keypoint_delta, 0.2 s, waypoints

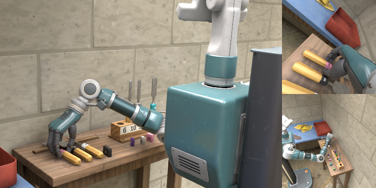R -234 482 1132, -3 100 -2, -73 -4 -68, 22, tips 15 27 125, 24 63 126, 6 64 126, -10 40 66, -22 39 60. Base. Camera 502, 1 24 97, 100 -5 0

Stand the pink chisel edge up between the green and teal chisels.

R500501501488499488513500511t502517494i499499497m500497496r500500497l501500497 B500500500
